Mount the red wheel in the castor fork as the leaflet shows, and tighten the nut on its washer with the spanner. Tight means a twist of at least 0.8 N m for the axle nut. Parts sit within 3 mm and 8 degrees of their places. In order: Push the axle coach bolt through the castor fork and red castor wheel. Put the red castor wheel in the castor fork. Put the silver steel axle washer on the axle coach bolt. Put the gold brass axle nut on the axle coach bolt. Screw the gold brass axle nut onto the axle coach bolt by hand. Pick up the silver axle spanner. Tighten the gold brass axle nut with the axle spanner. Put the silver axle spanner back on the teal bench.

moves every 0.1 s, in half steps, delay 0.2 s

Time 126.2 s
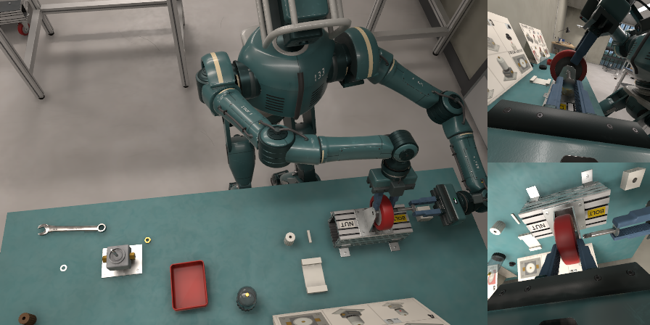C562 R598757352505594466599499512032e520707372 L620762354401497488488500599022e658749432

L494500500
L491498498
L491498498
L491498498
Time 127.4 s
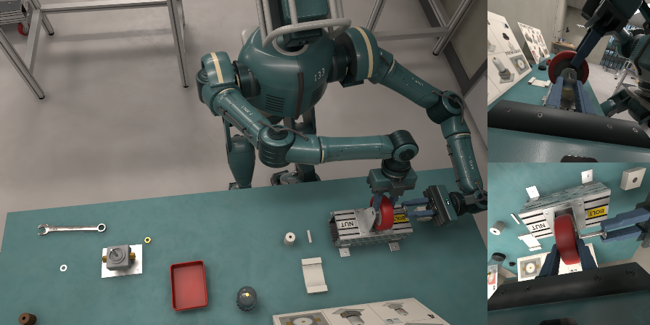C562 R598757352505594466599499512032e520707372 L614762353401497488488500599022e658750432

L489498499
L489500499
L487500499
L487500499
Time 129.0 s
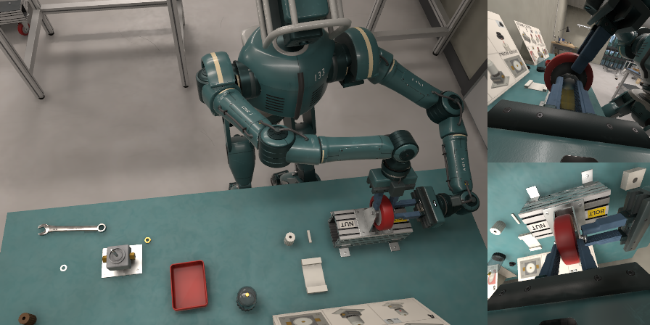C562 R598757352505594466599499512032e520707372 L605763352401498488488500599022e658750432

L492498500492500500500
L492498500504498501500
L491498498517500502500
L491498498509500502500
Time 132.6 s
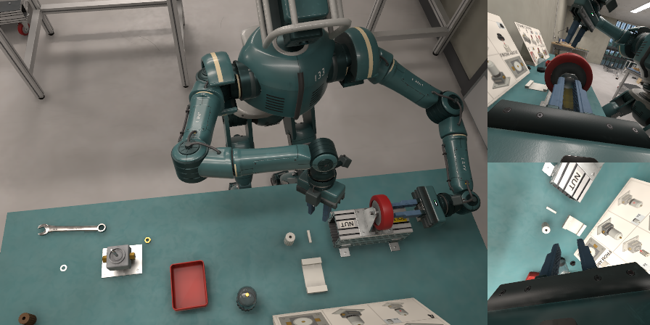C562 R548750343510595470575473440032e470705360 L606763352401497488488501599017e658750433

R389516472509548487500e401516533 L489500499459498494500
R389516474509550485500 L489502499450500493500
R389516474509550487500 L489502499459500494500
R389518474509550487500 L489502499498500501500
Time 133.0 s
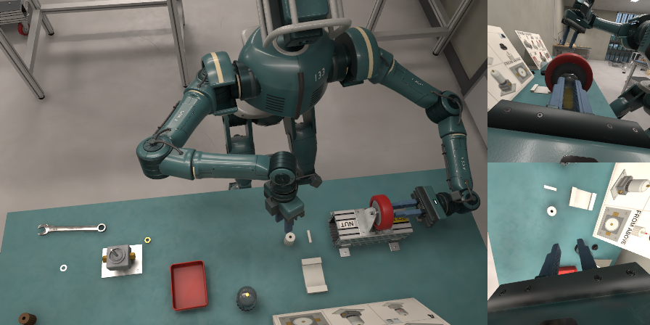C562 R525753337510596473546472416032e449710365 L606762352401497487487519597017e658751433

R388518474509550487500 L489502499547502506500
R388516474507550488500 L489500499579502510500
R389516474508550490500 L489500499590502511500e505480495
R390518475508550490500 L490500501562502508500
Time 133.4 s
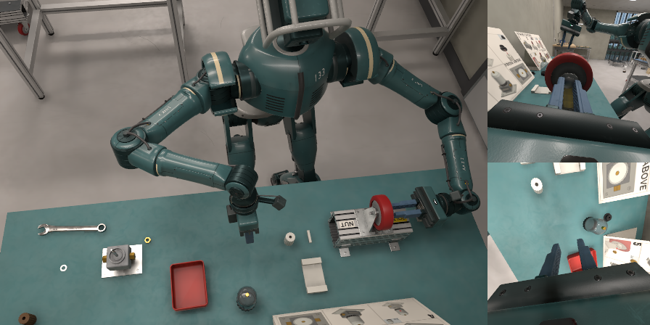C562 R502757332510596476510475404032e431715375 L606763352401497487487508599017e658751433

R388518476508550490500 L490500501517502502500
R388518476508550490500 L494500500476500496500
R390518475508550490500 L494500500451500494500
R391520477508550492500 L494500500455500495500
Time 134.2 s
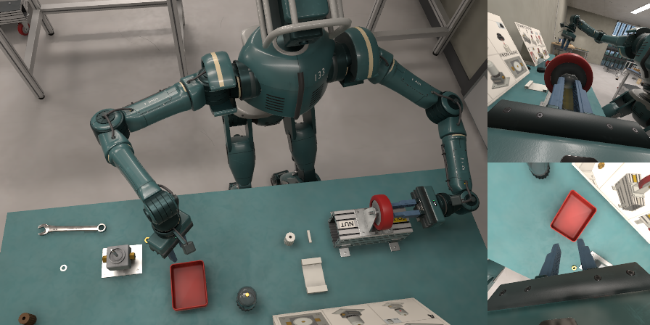C562 R456764321508598480440488421032e413723394 L606763352401497487487501599017e658750433

R392522481504550493500
R390524484504552493500
R390526484505552495500
R391528486505552495500e501496498 Le500500500
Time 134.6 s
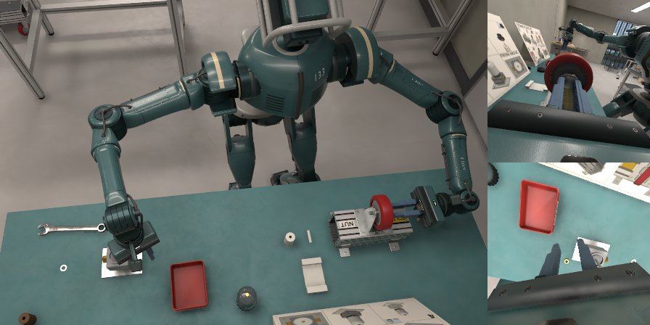C562 R433769317506598482414496449032e410725399 L606763352401497487487501599017e658750433

R391528488503552495500
R390528490501552498500
R391534494502552499500
R392540500500550500500
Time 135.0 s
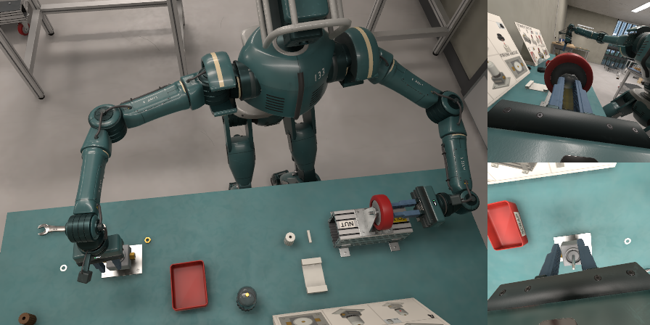C562 R410774314504598483401501485032e410725399 L606763352401497487487501599017e658750433

R394544507498550501500
R398550515495550503500
R402554520493548506500
R408554520493544506500
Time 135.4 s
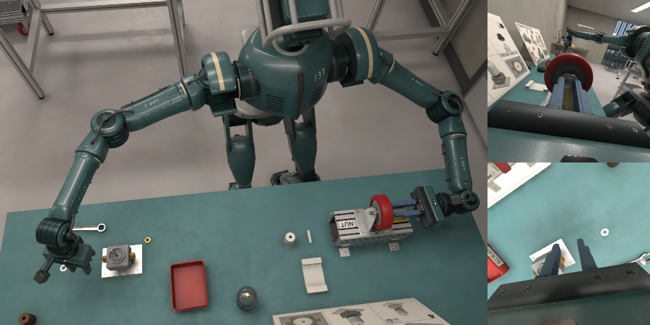C562 R387782315498598482402501522032e411726396 L606763352401497487487501599017e658750433

R422550517495538503500
R442544514495528503500
R463538508497518503500
R481526505
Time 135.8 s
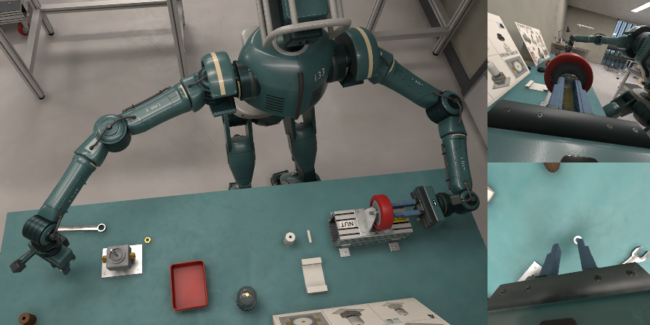C562 R369793319489597480413500550032e413730394 L606763352401497487487501599017e658750433

R494512500498502501500
hold
hold
hold
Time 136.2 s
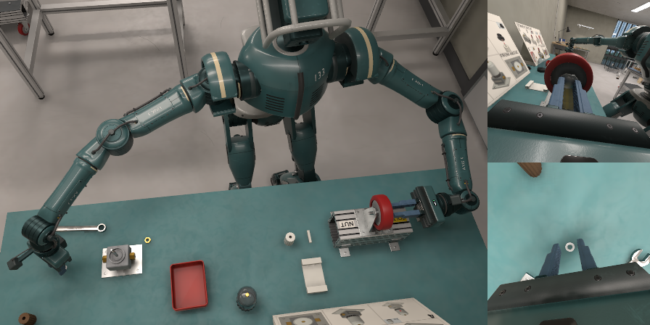C562 R365797319487597479416500555032e414732392 L606763352401497487487501599017e658750433

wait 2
R499502498
hold
R500502500
hold
R498500501500500500497
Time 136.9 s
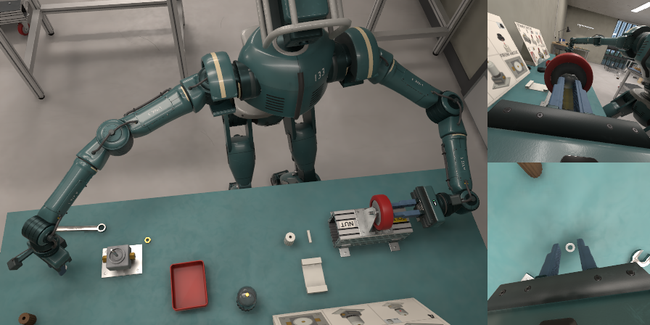C562 R365798319487597479416500555032e414732392 L606763352401497487487501599017e658750433

R500504500500500500509
R502508499500500500497
R501512502
R501512502
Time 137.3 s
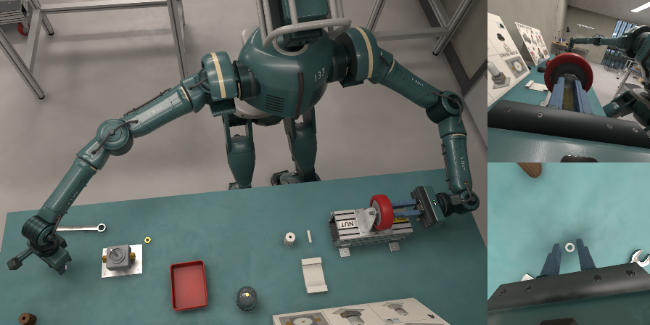C562 R365798319487597479416500555031e414732392 L606763352401497487487501599017e658750433

R501512504502502499500
R501512502
R501512502500500500500
R500512500
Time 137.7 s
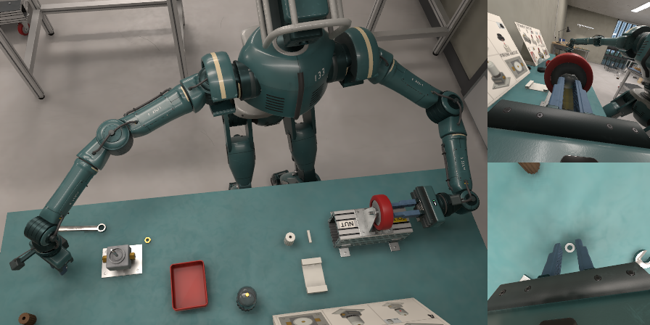C562 R366800320487597479417500555026e414733393 L606763352401497487487501599017e658750433

R500512500
R499510498
R498508501
R500508500
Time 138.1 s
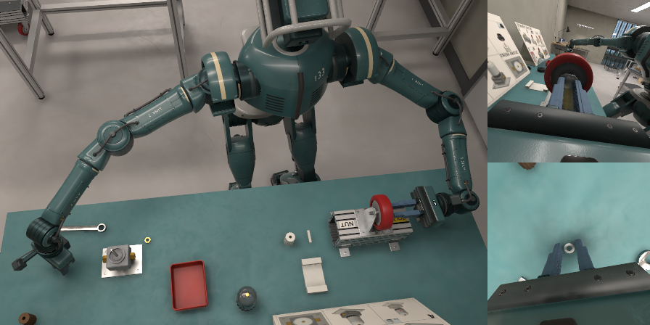C562 R366802320487597480417500555026e414734392 L606763352401497487487501599017e658750433

R500508500
R500502500 L500500500
hold
hold
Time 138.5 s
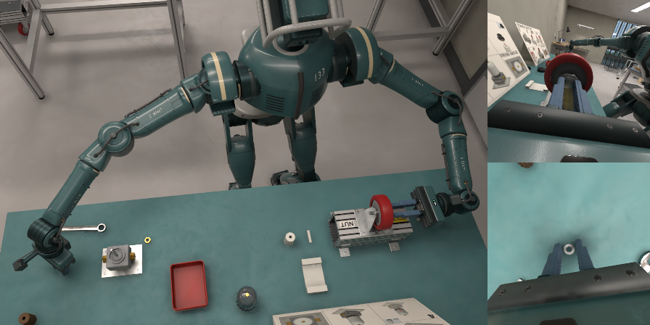C562 R366803320486597479417500555026e414734392 L606763352401497487487501599017e658750433

hold
hold
hold
R500502500500500500497
hold
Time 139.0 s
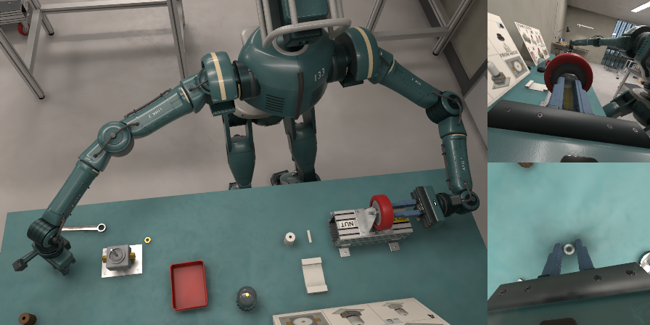C562 R366803320486597479417500555026e414734392 L606763352401497487487501599017e658750433

hold
R500502500500500500497
hold
R500502500500500500497
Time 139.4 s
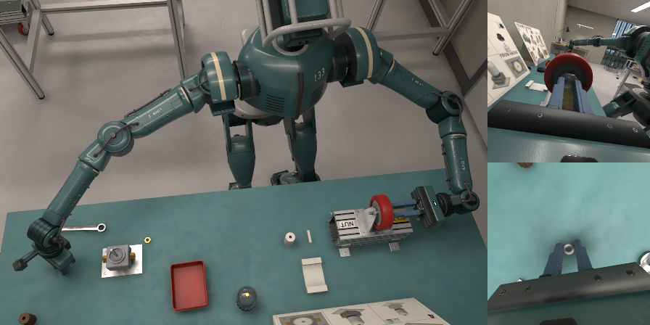C562 R366803320486597480417500555023e414734392 L606763352401497487487501599017e658750433

hold
hold
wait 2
R500482500500500500497
R505462497499500498500
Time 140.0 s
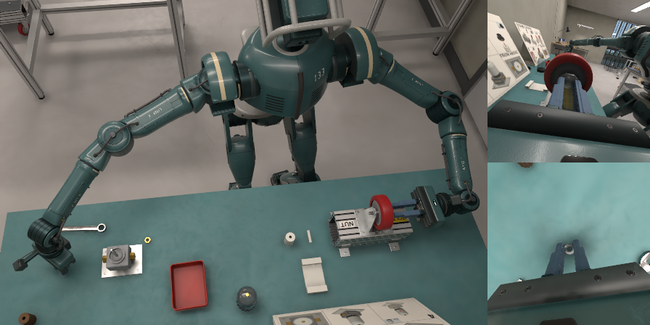C562 R366803320486597480417500555018e414734392 L606763352401497487487501599017e658750433

R529446486497504490500
R559444472495508483500
R581442462494510477500
R591444459493510473500
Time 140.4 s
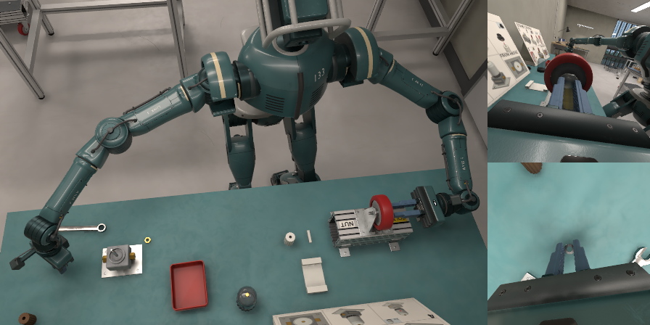C562 R368797319489597479417502556018e413731394 L606763352401497487487501599017e658750433

R597446462492510471500
R603450466495512472500
R607458476499512473500
R612468487503510472500
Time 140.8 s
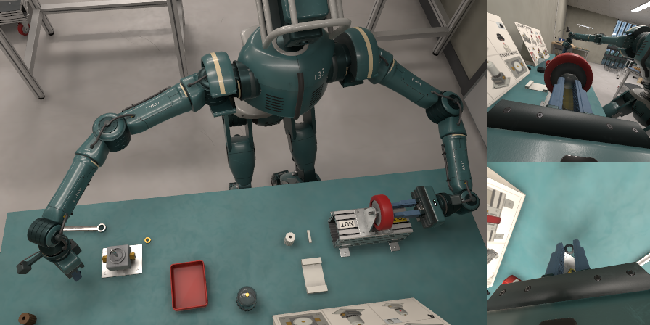C562 R386785311505597475424520561018e412728395 L606763352401497487487501599017e658750433

R615474496507508473500
R615478505510508475500
R617484510510508477500
R616488515513508478500
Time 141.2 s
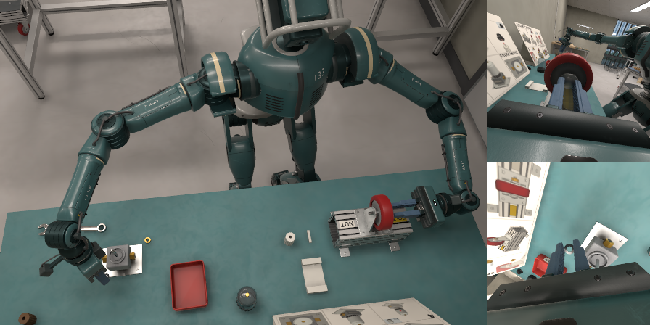C562 R410778308521595475434532568018e412727396 L606763352401497487487501599017e658750433

R616492517515508477500
R617492519515506477500e503494495 Le500500500
R614496523515506479500
R614496525516506481500
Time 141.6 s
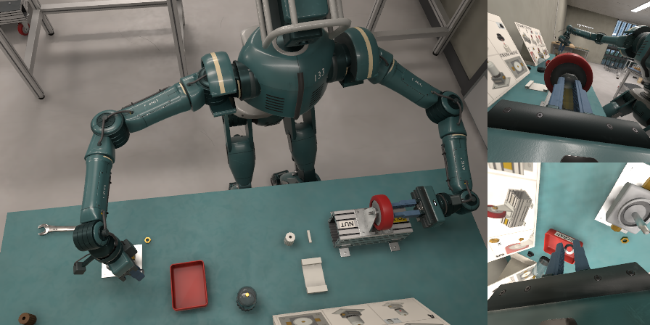C562 R435775311535592482444536575018e412727396 L606763352401497487487501599017e658750433

R615500527518506481500
R615498527518506481500
R615498527518504481500
R613500528518504483500
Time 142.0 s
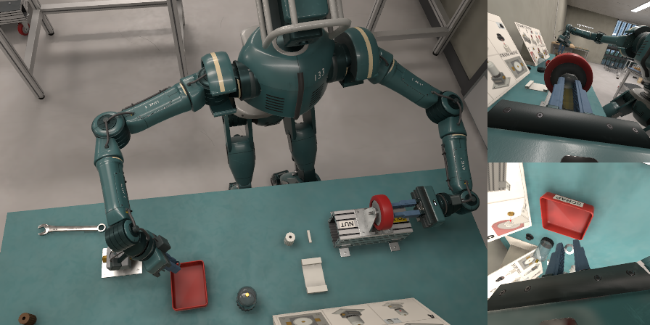C562 R459774316547588490453534581018e413727394 L606763352401497487487501599017e658750433

R615498527518506483500
R615496527516506481500
R613494528516506481500e521502472
R613494528518506481500e526500466
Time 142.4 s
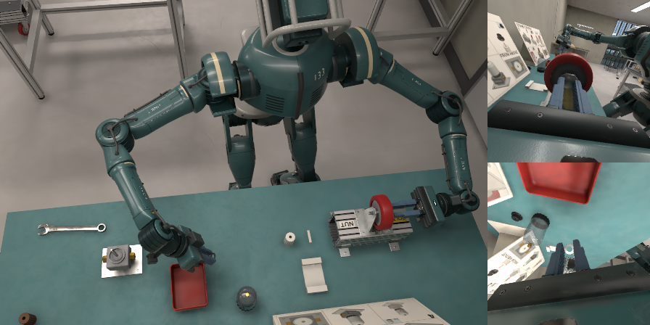C562 R483774323557582500460528587018e416728389 L606763352401497487487501599017e658750433

R615494527518506481500e531502463
R614492525517506479500
R614488523515506479500
R614486523515506479500
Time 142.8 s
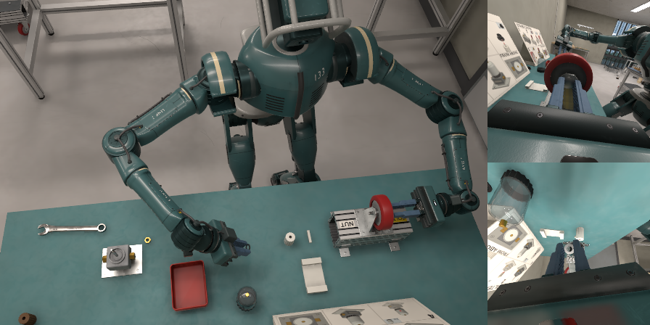C562 R507773329567574507467521592018e421729382 L606763352401497487487501599017e658750433

R614484523517506479500
R614484523517508479500
R613482522515508477500
R613478522515508477500
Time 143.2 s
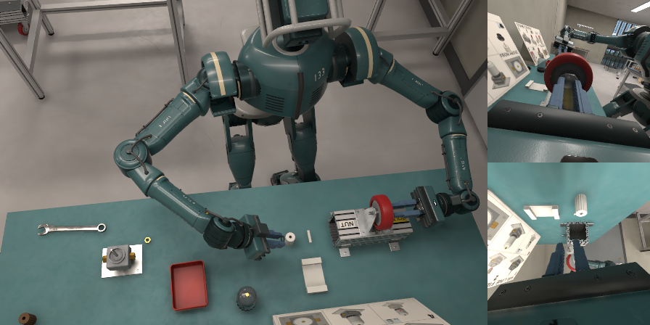C562 R531770334578562512474514596018e430731374 L606763352401497487487501599017e658750433

R613476520514508476500
R613476520516508475500
R611478520516508475500
R608484523515508477500
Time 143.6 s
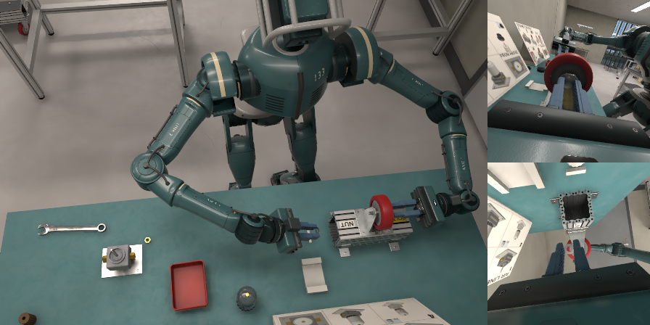C562 R555766339587547513481507598018e441735367 L606763352401498487487501599017e658750433

R598490526513506480500
R581500526512506482500
R556510524509504485500
R530516521
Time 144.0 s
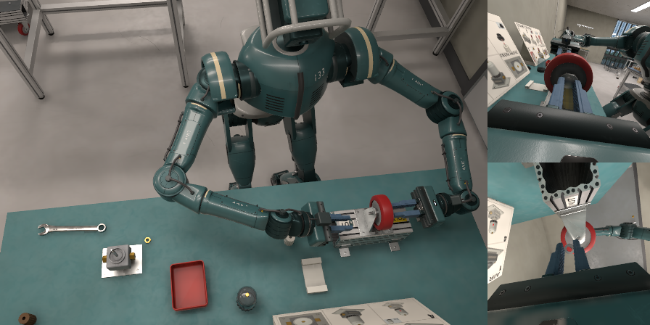C562 R577762344594531513487498599018e455741362 L606763352401497487487501599017e658750433

R511512511
hold
hold
hold
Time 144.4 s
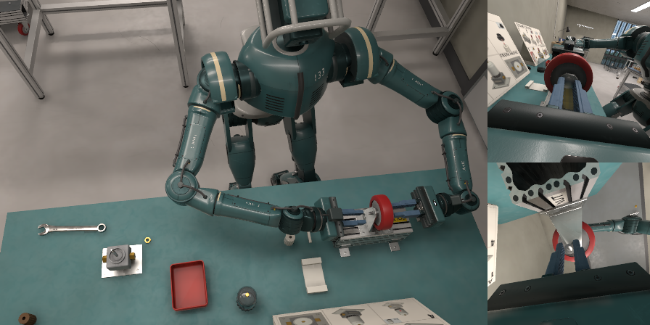C562 R585764348596525513488495599018e460745361 L606763352401497487487501599017e658750433

R501500502
R503500503
R505500505
R506500507
R506500509
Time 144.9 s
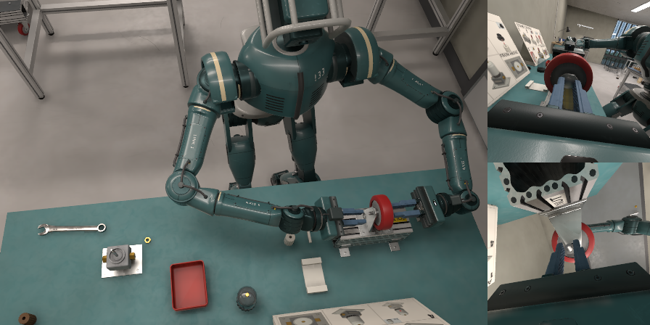C562 R586765349596525513488495599018e461745361 L606763352401497487487501599017e658750433

R504500507
R505500505
R507500502
R507500502
